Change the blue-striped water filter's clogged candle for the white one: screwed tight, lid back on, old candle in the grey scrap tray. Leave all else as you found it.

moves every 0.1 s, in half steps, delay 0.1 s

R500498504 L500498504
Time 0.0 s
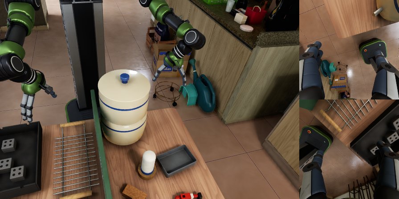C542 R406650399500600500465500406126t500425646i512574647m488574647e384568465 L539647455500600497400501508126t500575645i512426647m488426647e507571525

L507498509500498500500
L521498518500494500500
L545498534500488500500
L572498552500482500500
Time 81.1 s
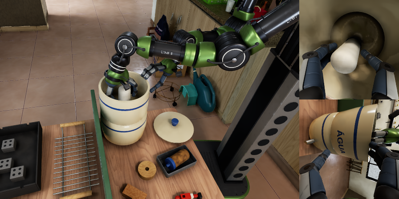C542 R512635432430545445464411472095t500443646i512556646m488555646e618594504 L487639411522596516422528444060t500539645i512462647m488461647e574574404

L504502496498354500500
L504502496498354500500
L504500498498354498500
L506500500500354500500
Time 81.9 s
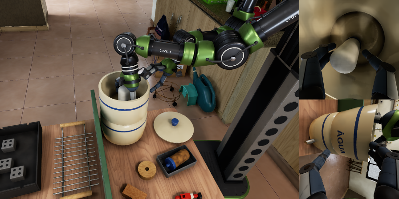C542 R512635432430545445464411472096t500443646i512556646m488556647e618594504 L488639411481596521562528427064t500541646i512460647m488460647e572573404

L502498504500354498500
L502500504500354498500
Ri500471500 L500500504500354498500
Rm500472500 L500500504500354498500
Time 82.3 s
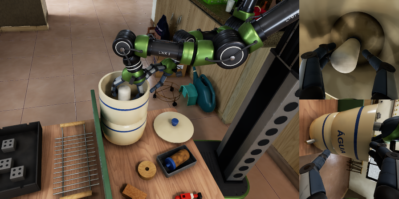C542 R513635432430545445464411472096t500443646i512557647m488557647e618594504 L488639412472596504595528486064t500541646i512460647m488460647e572573404

L500500504500354498500
L498500504502354498500
L498500504502352500500
L496500502502352500500
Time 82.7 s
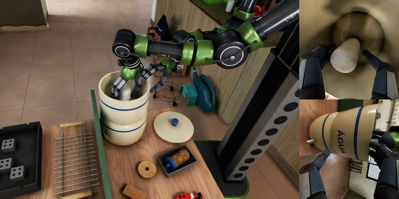C542 R512635432430545445464411472096t500443646i512557647m488557647e618594504 L488639412478596482575528560064t500541646i512460647m488460647e572572403

L496500502500352500500
L494500500500354500500
L494500500500354500500
Ri500470500 L494500500500354500500
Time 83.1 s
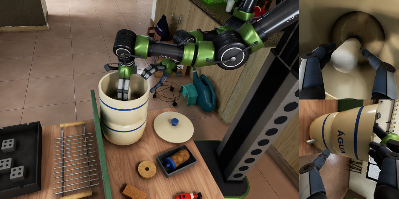C542 R512635432430545445464411472096t500443646i512557647m488557647e618594504 L487639412501596472496528596064t500541646i512460647m488460647e572573403

L494500498500354500500
L496500498500358502500
Rm500471500 L496500498500378502500
L496500498500402502500
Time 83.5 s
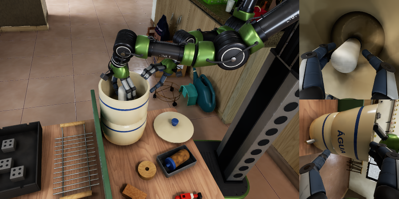C542 R512635432430545445464411472096t500443646i512557647m488557647e618594504 L487639412522596482427528563064t500541646i512460647m488460647e573573403

L498500498500440502500
Ri500470499m500471499
L500502500500490500500
hold
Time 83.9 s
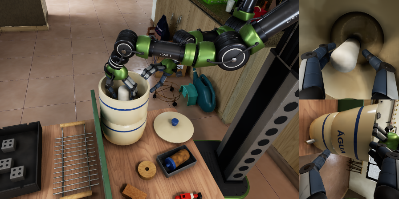C542 R512635432430545445464411472096t500443646i512556647m488556647e618594504 L486639412526596492407527526064t500541646i512460647m488460647e573574403

hold
L500500500
hold
hold
Rm500473500
L500502500
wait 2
Ri500472500 L500500500500502500500t500492500i500508500m500508500
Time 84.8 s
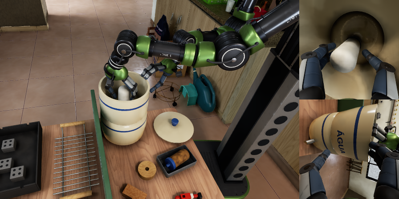C542 R512635432430545445465411472095t500443646i512555646m488555646e618594504 L486639412527596493407528525064t500541646i512460647m488460647e573574403

L500500500500504500500t500499500i500501500m500501500
L500500500500510500500t500496499i500503499m500503499
L502500500500520500500t500495500i500505500m500505500
L502500502500544500500t500495500i500505500m500505500
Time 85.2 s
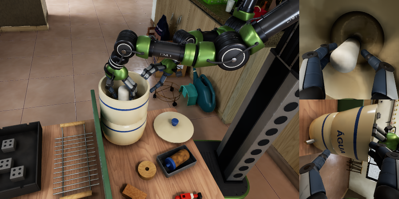C542 R512635432430545445465411472095t500443646i512556646m488555646e618594504 L486639412526596492408527528057t500537646i512464647m488464646e573574403

Rm500474500 L502502504500570500500t500495500i500505500m500505500
L504502504500600500500t500495500i500505500m500505500
L504502504502624500500t500497499i500502499m500502499
Rm500474501 L506500504502638500500t500497499
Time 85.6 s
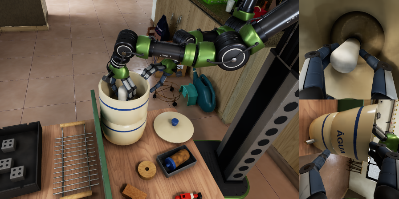C542 R512635432430545445465411472095t500443646i512556646m488555646e618594504 L487639412521596482427528562047t500533646i512469647m488469647e573574403

L506500504502646500500
L508500503502648500500i500501500
L508500501500648500500m500501500
L508500499500648498500t500497500i500502500
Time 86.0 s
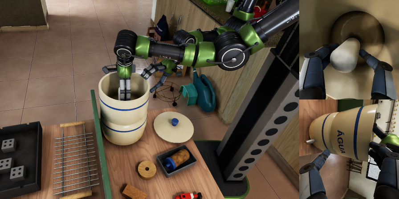C542 R512635432430545445465411472096t500443646i512556646m488556647e618594504 L487639412501596472495528596047t500533645i512468646m488469646e573574403

Ri500472501 L506500498500648498500
L506500497500648498500m500502500
L504500494500646498500i500503500
Ri500472500 L504500494500646498500
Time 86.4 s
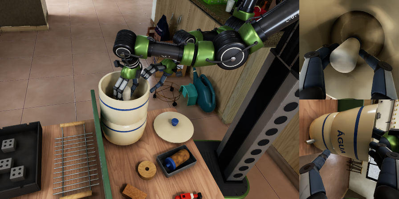C542 R513635432430545445464411472096t500443646i512557647m488557647e618594504 L488639412480596480568528568047t500532645i512468647m488468646e572573403

L502500494500646498500
Rm500473500 L503500492500648498500
Ri500471500 L501500492500648498500
L499500492500648500500
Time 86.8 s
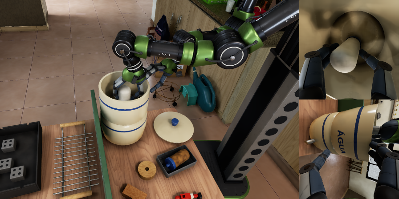C542 R513635432430545445464411472096t500443646i512557647m488557647e618594504 L488639411472596501596528497047t500532646i512468647m488469646e572573403

L498500494500648500500
L497500494500648500500
L496500496498648500500
Rm500472500 L494500496498648500500
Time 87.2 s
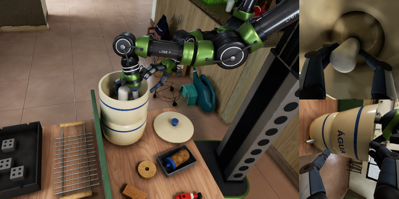C542 R513635432430545445464411472096t500443646i512557647m488557647e618594504 L488639411482596522562528427047t500532646i512468647m488468646e572573404

L494500498498648500500
Ri500471499 L494500500500648500500
L494500500500648500500
L494500502500648502500
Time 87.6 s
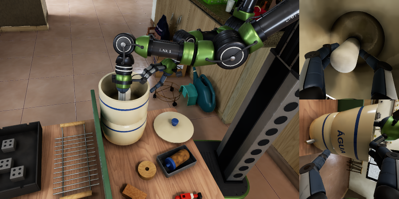C542 R512635432430545445464411472096t500443646i512556647m488556647e618594504 L487639411504596528488528405047t500532646i512468647m488469646e572573404

L496500502500648502500
L496500504500648502500
L496500506500644502500
L498500506500626502500
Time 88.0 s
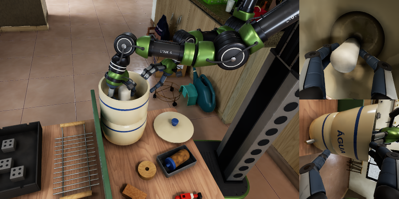C542 R512635432430545445464411472096t500443646i512556646m488556647e618594504 L487639411523596515421528445047t500532646i512469647m488469646e573574404

L498500504502598502500
L498500502502562500500
hold
hold
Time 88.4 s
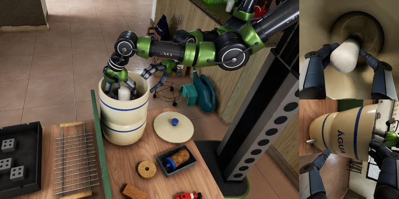C542 R512635432430545445464411472096t500443646i512556646m488556647e618594504 L486639411527596502404527493047t500532646i512468647m488469646e574574404

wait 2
Ri500471500 Lm500502500
L500500498500498500500t500499500i500501500m500501500
L500500498500492500500t500501500i500499500m500499500
L502500498500482500500t500503500i500498500m500498500
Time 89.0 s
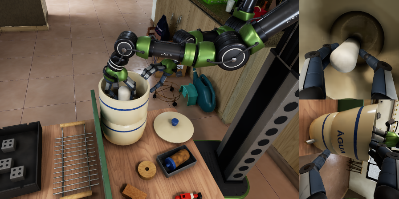C542 R512635432430545445464411472096t500443646i512556646m488556647e618594504 L486639411527596502404527494047t500532646i512468647m488468647e573574403

L502500496500452500500t500504500i500496500m500496500
L502500496500420500500t500505500i500495500m500495500
L502500494500390500500t500507500i500493500m500494500
L502500494500374500500
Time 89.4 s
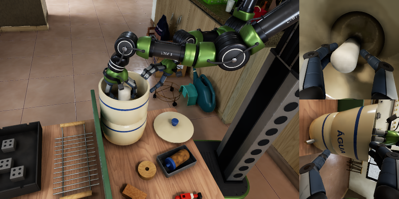C542 R512635432430545445464411472096t500443646i512556646m488556647e618594504 L487639411526596508407527474054t500536646i512465647m488465647e574574403

L504500494500366500500i500497500m500497500
L504500496498364500500t500501500
Rm500472499 L504500496498362500500
L504500498498362498500
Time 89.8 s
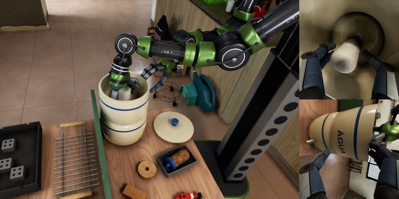C542 R512635432430545445464411472096t500443646i512556646m488556647e618594504 L487639411512596525456528415063t500541646i512460647m488461647e574574404

L504500498500362500500
L506500500500364500500
L506500500500364500500
Rm500473500 L506500502500364498500
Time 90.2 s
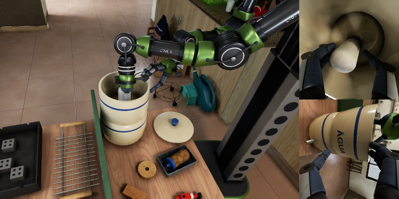C542 R512635432430545445465411472096t500443646i512556646m488556646e618594504 L488639411494596527519528406063t500541646i512460647m488461647e573573404

L504500502500362498500
L502500504500362498500
L502500504500362498500
L502500504500362498500
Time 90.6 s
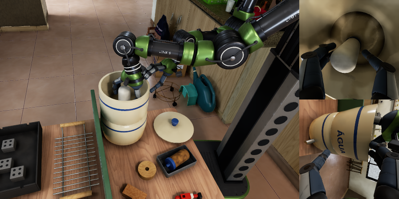C542 R512635432430545445465411472096t500443646i512556646m488556646e618594504 L488639411475596513584528454063t500541646i512460647m488461647e572573404

L502500504500362498500
L502498504500366498500
L502500504500382498500
L502500502500406498500
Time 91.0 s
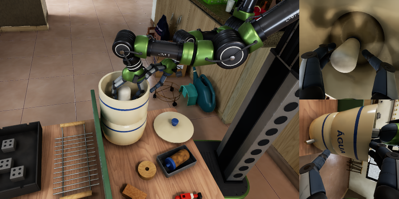C542 R512635432430545445465411472096t500443646i512556646m488556646e618594504 L488639412473596493593528526063t500541646i512460647m488461647e572572404

L502500502500440498500
L500500500
hold
hold
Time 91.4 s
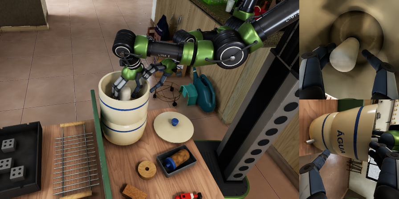C542 R512635432430545445465411472096t500443646i512556646m488556646e618594504 L488639412478596484579527555063t500541646i512460647m488461647e572573403

Rm500473501
hold
Lt500492500i500509500m500508500
L502500498500502500500t500498500i500501500m500501500
L502500496500508500500t500496499i500503499m500503499
L502500496500514500500t500495500i500506500m500505500
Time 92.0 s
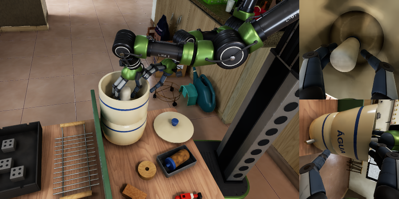C542 R512635432430545445464411472096t500443646i512556646m488556647e618594504 L488639412478596484579527555055t500537646i512464647m488464647e572573403

L500500496500532500500t500495500i500505500m500505500
L500500496500554502500t500495500i500505500m500505500
Rm500473500 L500502496500584500500t500499500i500501499m500501500
L500502494500610500500t500497499i500503499m500502500
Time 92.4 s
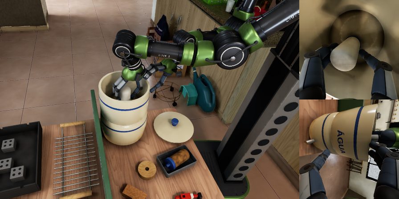C542 R512635432430545445464411472096t500443646i512556646m488556647e618594504 L488639411476596487584527547049t500533645i512467647m488468646e572573403

L500500494500628500500m500501500
L500500494500636500500i500504500m500502500
L500500494500638500500
L498500494500640500500
